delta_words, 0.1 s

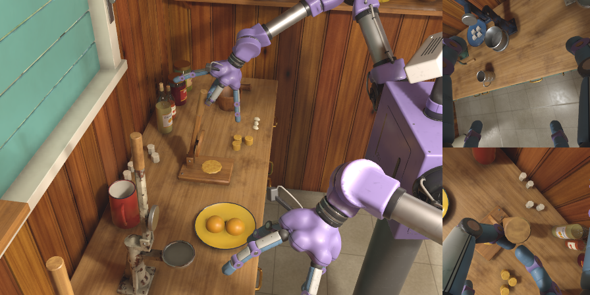R -53 885 1379, -55 83 -9, 6 15 99, 6, tips 0 -14 160, 136 0 165, 0 12 159, -136 0 166. L 104 775 540, -56 81 -20, -28 4 96, 195, tips 0 110 179, 110 0 179, 0 -110 179, -110 0 179. Camera 1210, 0 62 78, 100 0 0

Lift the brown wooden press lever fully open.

R left 33 up 8 away 8 tipnear 2 tipleft 3 open 19t500491505i510500493m500509504r493500494 L right 0 tipaway 0
